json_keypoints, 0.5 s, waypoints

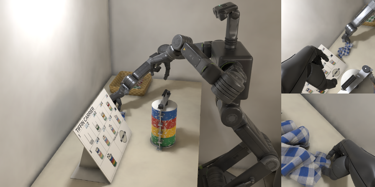R 655 -58 15, 0 0 -100, 100 3 0, 12, tips 15 27 124, 15 65 125, 6 44 74, -10 40 66, -21 39 60. L 379 224 383, 8 -4 -100, -88 47 -9, 36, tips 15 -11 124, 15 -82 126, 7 -43 74, -10 -40 66, -22 -39 60. Base. Camera 369 1591 954, 7 -89 -44, -100 -7 0
{"right": {"points": [654.9, -58.9, 134.9, 638.4, -58.9, 15.0, 670.7, -57.8, 14.9], "thumb": [15.1, 27.2, 124.2], "index": [15.0, 65.5, 125.2], "middle": [6.1, 43.5, 74.1], "ring": [-9.6, 40.3, 65.9], "little": [-21.4, 39.2, 59.6]}, "left": {"points": [370.4, 229.5, 502.2, 354.7, 237.5, 380.2, 404.2, 210.9, 385.1], "thumb": [15.2, -11.2, 124.0], "index": [15.0, -81.9, 125.5], "middle": [6.5, -43.4, 74.5], "ring": [-10.2, -40.2, 65.9], "little": [-21.7, -39.4, 59.6]}, "base": [0.0, 0.0, 0.000]}

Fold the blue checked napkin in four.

{"right": {"points": [654.3, -59.0, 131.5, 643.3, -59.0, 11.6, 663.3, -58.4, 11.4], "thumb": [16.0, 37.2, 122.2], "index": [17.1, 55.0, 123.0], "middle": [6.1, 43.5, 68.8], "ring": [-9.6, 40.2, 61.2], "little": [-20.3, 40.2, 55.0]}, "left": {"points": [370.6, 229.3, 502.2, 354.8, 237.5, 380.2, 404.4, 210.8, 385.1], "thumb": [15.3, -11.3, 124.1], "index": [15.5, -81.9, 125.3], "middle": [6.5, -43.4, 74.6], "ring": [-10.3, -40.2, 66.0], "little": [-21.5, -39.4, 59.6]}}
